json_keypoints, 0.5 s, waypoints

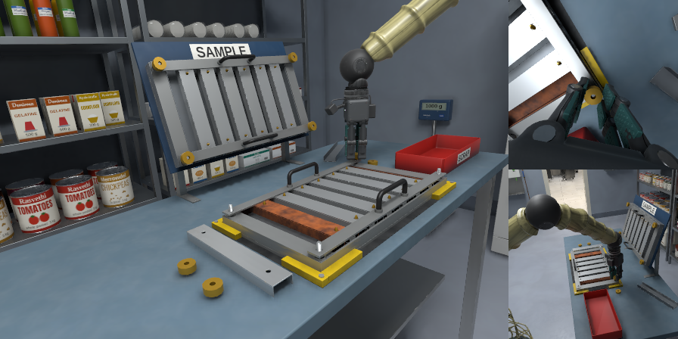R 763 -400 62, 1 0 -100, 35 -93 0, 27. Base. Camera 577 499 295, 48 -83 -29, -87 -48 -8
{"arm": {"points": [762.5, -400.1, 182.3, 755.0, -378.0, 62.2, 771.7, -421.9, 62.3]}, "base": [0.0, 0.0, 0.000]}

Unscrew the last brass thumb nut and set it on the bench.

{"arm": {"points": [761.9, -399.1, 180.8, 743.5, -396.3, 60.6, 782.6, -400.8, 61.0]}}
